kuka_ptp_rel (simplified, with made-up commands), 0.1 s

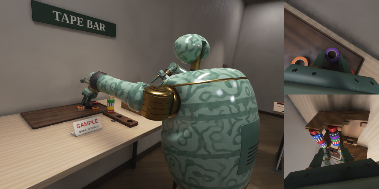R joints 102 53 -63 72 -94 94 59, 664 -286 156, 30 67 -68, -83 -17 -53, 52. L joints 113 17 -107 47 -126 82 41, 786 247 23, 43 26 -87, 50 -87 -2, 41. Torso joints 169. Base. Camera -224 604 345, 74 -63 -22, -63 -77 8

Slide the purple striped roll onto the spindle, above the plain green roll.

R: PTP_REL {A1 -0.01, A2 0.04, A3 0.02, A4 0.08, A5 0.01, A6 -0.01, A7 0.04}
L: PTP_REL {A1 0.96, A2 0.19, A3 -0.06, A4 0.51, A5 0.15, A6 0.88, A7 -0.43}
L: GRIP(37.1)
